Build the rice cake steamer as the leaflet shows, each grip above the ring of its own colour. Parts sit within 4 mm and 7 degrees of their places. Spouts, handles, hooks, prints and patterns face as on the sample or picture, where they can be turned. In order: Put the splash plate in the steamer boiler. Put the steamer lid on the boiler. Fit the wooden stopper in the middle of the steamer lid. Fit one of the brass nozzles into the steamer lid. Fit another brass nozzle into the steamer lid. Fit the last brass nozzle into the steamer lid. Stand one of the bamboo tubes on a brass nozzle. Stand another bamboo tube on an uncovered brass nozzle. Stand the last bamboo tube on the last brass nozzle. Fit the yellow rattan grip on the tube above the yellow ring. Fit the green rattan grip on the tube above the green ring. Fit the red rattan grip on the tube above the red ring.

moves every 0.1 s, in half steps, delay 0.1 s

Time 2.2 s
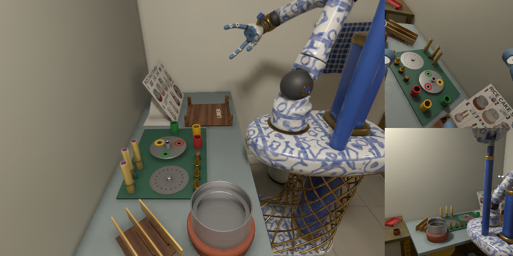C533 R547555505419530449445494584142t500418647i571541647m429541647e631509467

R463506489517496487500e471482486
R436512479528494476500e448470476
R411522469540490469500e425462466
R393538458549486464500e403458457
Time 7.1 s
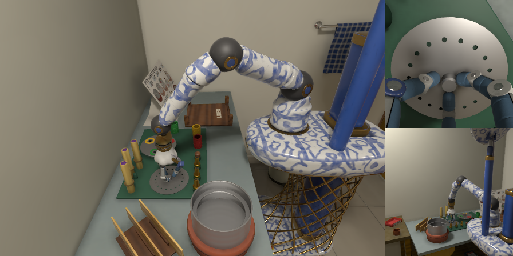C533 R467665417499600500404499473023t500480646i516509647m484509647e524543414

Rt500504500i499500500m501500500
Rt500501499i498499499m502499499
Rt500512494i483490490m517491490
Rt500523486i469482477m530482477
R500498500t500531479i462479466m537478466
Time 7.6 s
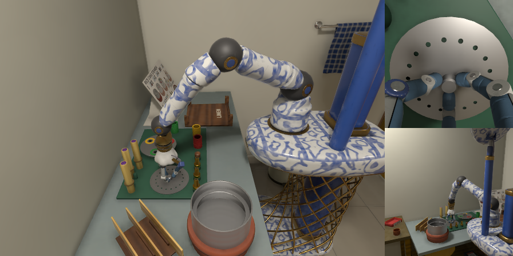C533 R467665417499600500404499473017t500483646i514508646m486508646e523543414

Rt500525485i468482475m531482475
R500496500498500502500t500521488i473485480m527485480
hold
R500496500m527484480
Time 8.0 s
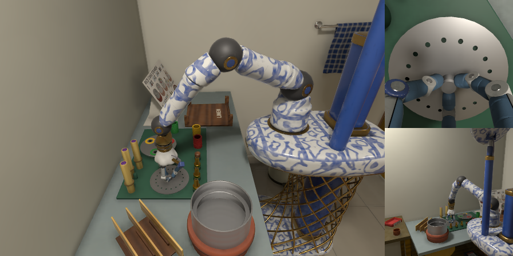C533 R467664417498600499404498473016t500483645i514508646m486508646e524542414

R500494500
R500490500
R500484500
R500476500500498500500
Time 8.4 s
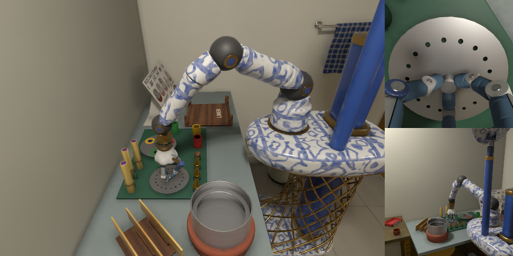C533 R467663417498600499404498473016t500483645i514508646m486508646e524541414

R504452496500492500500t500522487i471483478m529483478
R507432489500484500500t500525485i468481474m532482474
R511436485500474500500t500528482i465480470m535480470
R513452483500466498500t500529481i464479468m536479468
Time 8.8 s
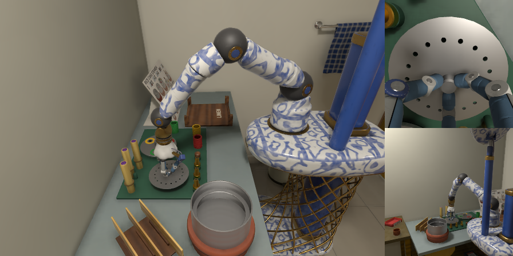C533 R468652416498600499406497465016t500483645i514508646m486508646e529533415

R513462483500462498500
R513466483500462500500
R517468481500462500500
R516470479500462500500
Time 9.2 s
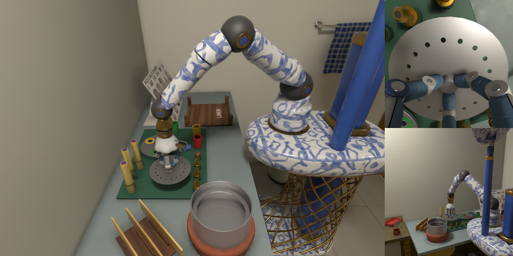C533 R471645412498600499419498441016t500484645i514508646m486508646e533527416

R518470477500462500500
R518472477500462498500
R518472475500462498500e518482497
R516472477500464500500
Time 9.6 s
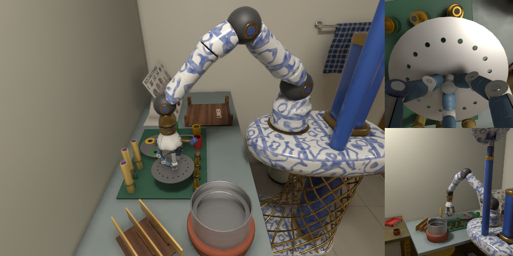C533 R475639407499600499439498421016t500484645i514508646m486508646e537523417

R518472477500464500500
R518472477500462500500
R520474474500462500500
R520474474498462498500
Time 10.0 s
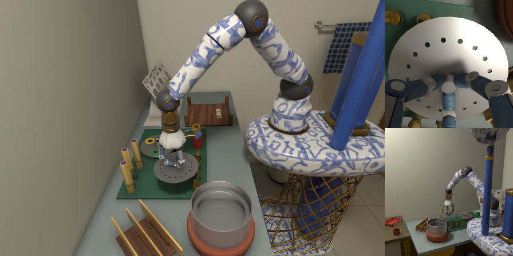C533 R480632401499600499467499406016t500484645i514508646m486508646e542519417

R520476474498462498500
R520478474500462500500
R522480472500464500500
R522480470500462500500
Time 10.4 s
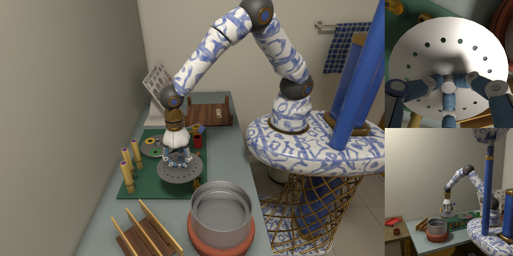C533 R484628396500600498491498400016t500484645i514508646m486508646e545516418

R522482472500462500500
R524486470500462498500
R524488468498464498500
R522488470498462500500
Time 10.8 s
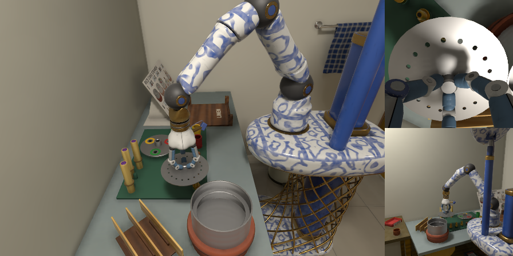C533 R489625390501600499519498402016t500484645i514508646m486508646e547514418

R524490470500462500500
R526492468500464500500
R526496466500466500500
R528496466500468500500
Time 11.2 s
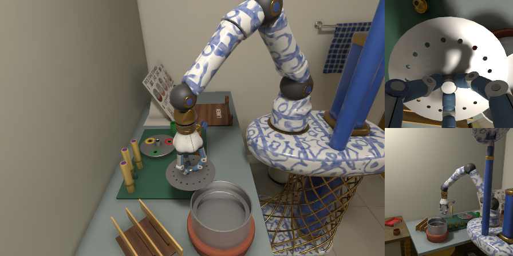C533 R494624383501600499545498411016t500484645i514508646m486508646e549513418

R524498468500478500500e511498485
R520498474498488498500
R511498485
R504498496500500500500
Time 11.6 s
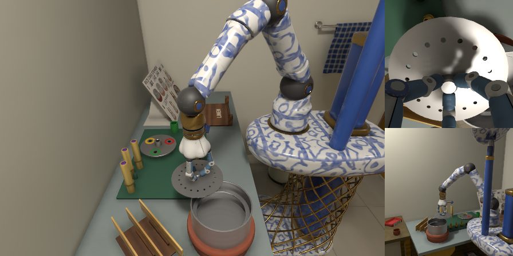C533 R499624377502600498557498418016t500484645i514508646m486508646e551513416

hold
hold
R507500491
R518500477
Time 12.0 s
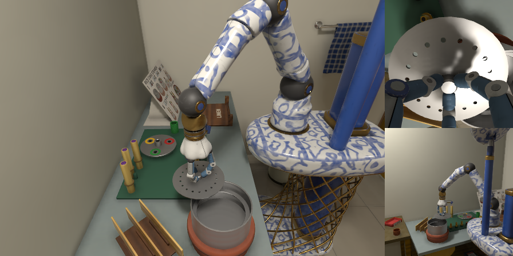C533 R499624376501600499557498418016t500484645i514508646m486508646e551513415

R535502455500500502500
R546506440
R553506432500500502500
R551506432
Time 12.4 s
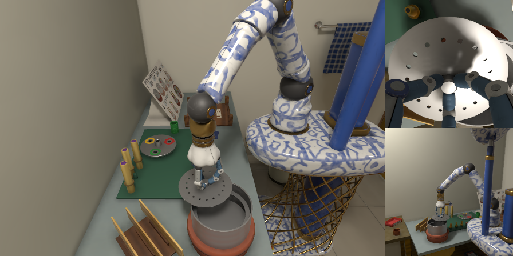C533 R507625366500600499557499418016t500484645i514508646m486508646e554513410

R540508447
R526512468
R513518485
R504524496
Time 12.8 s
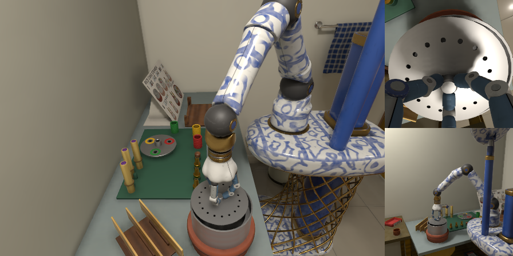C533 R514627356500600499557499418016t500484645i514508646m486508646e556515405

R500532500
R500536502
R500530502
R500522502500500502500
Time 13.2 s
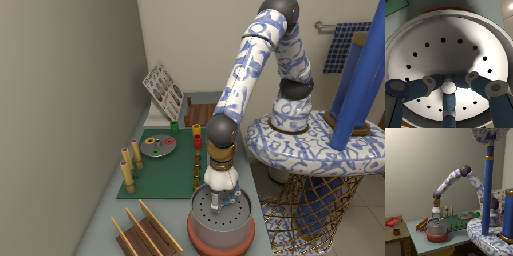C533 R515635356500600499557499418016t500484645i514508646m486508646e553518402

R500510500
hold
R500502500
hold
Rt500522487i471484478m529482477
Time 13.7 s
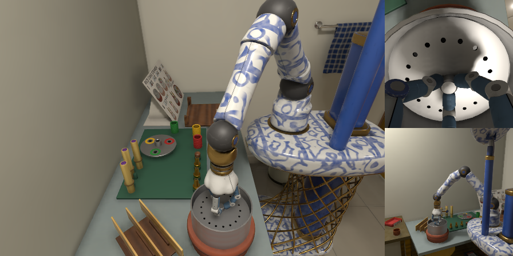C533 R514636356499600499557499418017t500483645i514508646m486508646e553518402

Rt500508496i489494494m511493494
Rt500499500i500500501m500500501
Rt500499500i501500500m499501500
Rm501500500
R500488500i500500499m500500499
R500470500t500497499i503502499m497501499
R500446500t500488500i510506499m489506499
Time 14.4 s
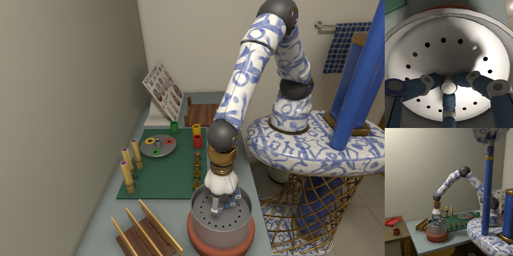C533 R514635356499600499557500418021t500481645i516509646m484509646e554517403

R498436504t500485501i513508500m487508500
R491450519498500502500t500490501i510506501m490506501
R483474537496500504500t500496501
R471490564491504509500
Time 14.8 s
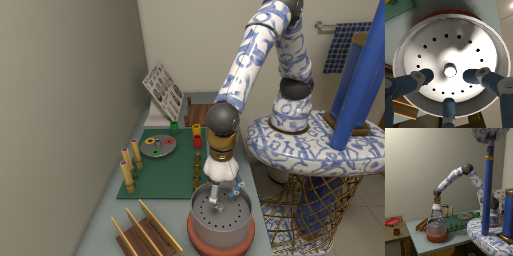C533 R513624360497600497557499418048t500467646i528516646m472516646e557512409

R463498589487506515500
R460500603486506521500m499500500
R458502603488508523500
R455508602490510523500
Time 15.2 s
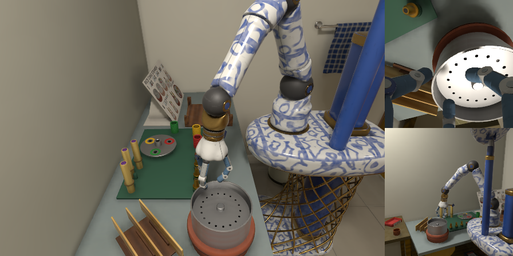C533 R503624380483598488553498415050t500467647i528516646m471516646e560506422

R455518602494510523500
R457526601499508516500
R457528597503508508500t500499500e474508522
R455530598506510504500
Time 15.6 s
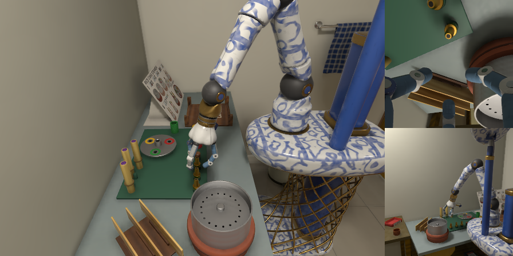C533 R495628399472595486548502413050t500467647i528516646m471516646e558505429

R455532598506510502500
R455532598506510502500
R453530600506510502500
R455530598508510499500
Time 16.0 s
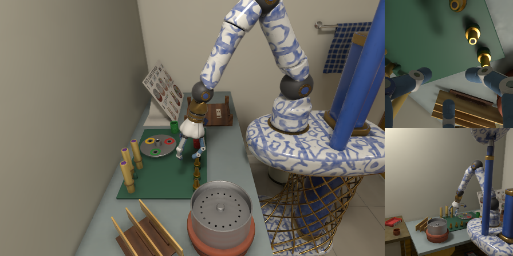C533 R485635420470595492542506409050t500466647i528516646m471516646e548510436

R455530598508510495500
R453530598505508486500
R451530600504508478500
R451532600502508474500
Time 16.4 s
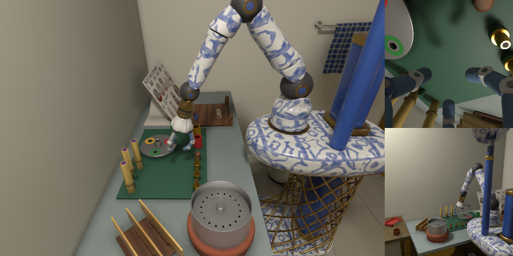C533 R475641442477597498537507407050t500466647i528516646m471516646e538518446

R453530596502508474500e443564542
R455528594500508476500e447568540
R458526585499506482500
R471520564499504490500
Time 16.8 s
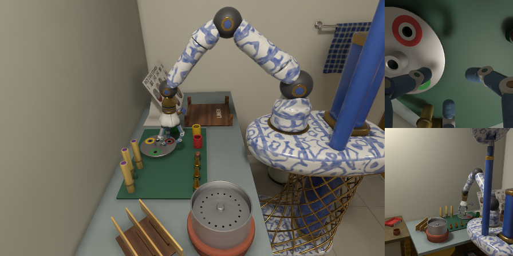C533 R466648462496600499532501405050t500466647i528516646m471516646e526532456

R481512540
R491506517
hold
hold
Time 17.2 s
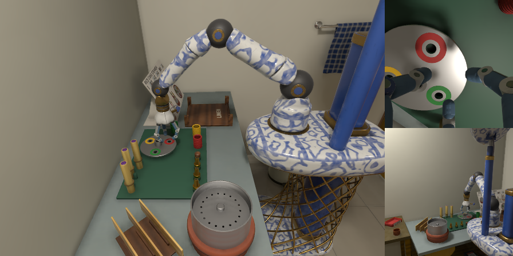C533 R462650470499600499531499405050t500466647i528516646m471516646e524536459

R500498500
hold
hold
R488500505
R475500512
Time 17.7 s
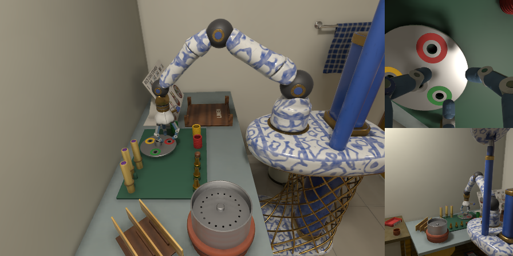C533 R462650470499600499531500405050t500466647i528516646m471516646e524536459

R457500519
R446500524502500500500
R449502522
R465502515
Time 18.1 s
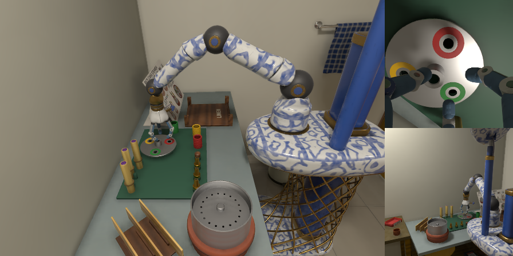C533 R451650474499600500531500405050t500466647i528516646m471516646e519545461

R483500509
hold
hold
hold
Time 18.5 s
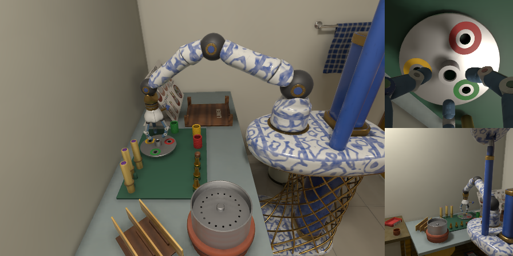C533 R449650476499600500531500405050t500466647i528516646m471516646e519547461

R502510498
R502522498
R502534498
R500540498t500503500i498499500m502499500
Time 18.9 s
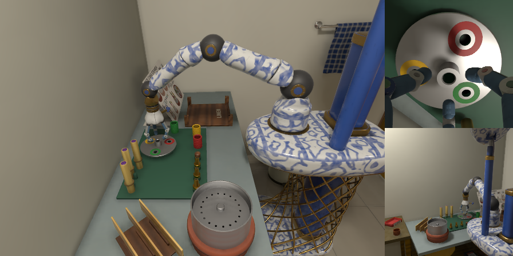C533 R449655475499600500531500405050t500466647i528516646m471516646e518549462

R500534500t500505500i496498500m504498500
R500524500t500505500m504498500
R500512500t500505500i496498500m504498500
Rt500505500i496498500m504498500
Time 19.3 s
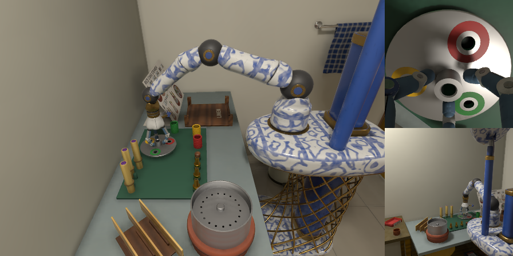C533 R449660475499600500531500405041t500472647i525514646m475514646e516553462

Rt500505500i496498500m504498500
Rt500505500i496498500m504498500
Rt500502500i496498500m504498500
Rt500499500i499499500m500499500
Rt500513495i485491493m515491493
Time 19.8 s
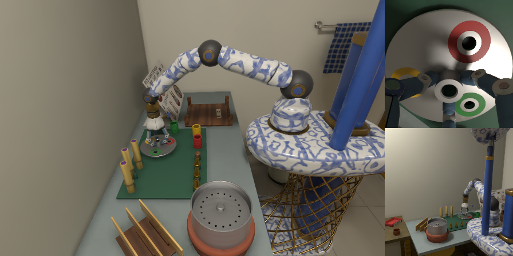C533 R449660475499600500531501405031t500476647i520512646m479512647e516553462

R500500500502500500500t500525487i471483481m529483481
R498498502t500534479i463478469m538478469
R498494502t500532480i464478470
R500490502t500531481i464479471m537478471
R500482500
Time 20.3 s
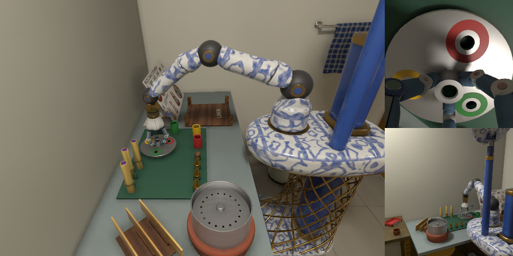C533 R449660476499600501531501405028t500479645i519511645m481512645e516553461

R502474498
R509456487
R520440472
R536442449500504498500
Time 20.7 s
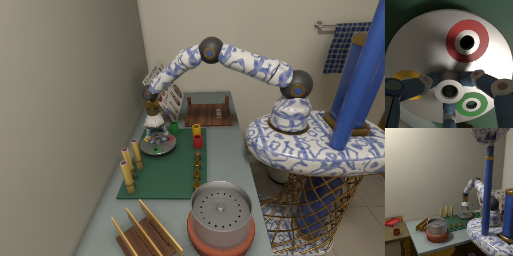C533 R450653474499600501531501405028t500479645i519511645m481512645e519545460

R551454430500508498500
R558460417500510500500
R560462415500512500500e538434445
R560462415500512498500e538442443
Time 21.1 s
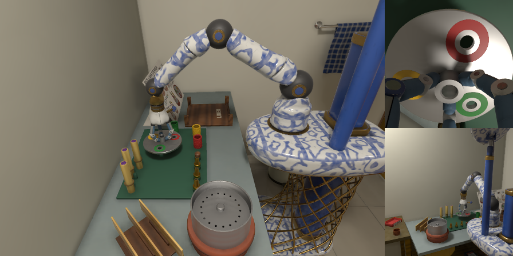C533 R461644459498600501525502403028t500479645i519511645m481512645e527530450

R560462415500514498500
R560462417500514498500
R560462417500512498500
R558462417500512498500
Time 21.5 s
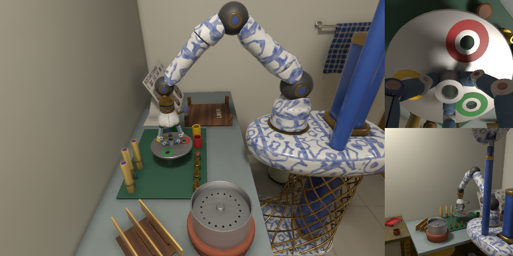C533 R474636441498600501516502401028t500479645i519511645m481512645e537519440

R558462417500512498500
R558462417500512498500
R558464417500514498500
R560464415500514500500
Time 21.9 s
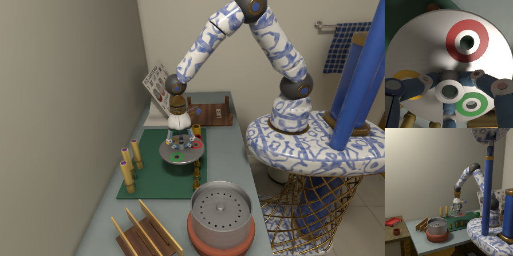C533 R486629423499600501506502400028t500479645i519511645m481512645e547511432

R560464415500512500500
R560468415500512498500
R560474415500512498500
R560480415500512498500
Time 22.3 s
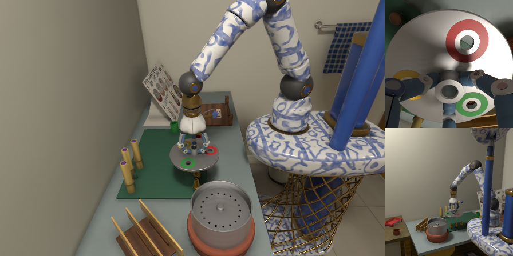C533 R499622405499600502497502400028t500479645i519511645m481512645e558506426

R560486415500512500500
R556492420498510500500
R553496426498506500500
R538496447500504498500t500530482m535477472
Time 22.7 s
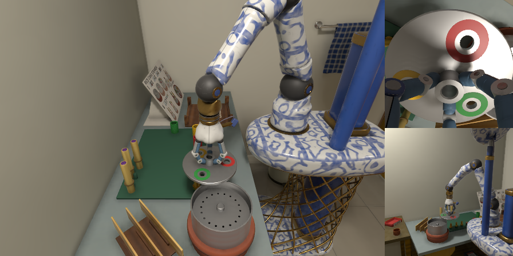C533 R512620387499600501489501401028t500479645i519511645m481512645e564505421

R524496466
R509498485
R504498496
hold
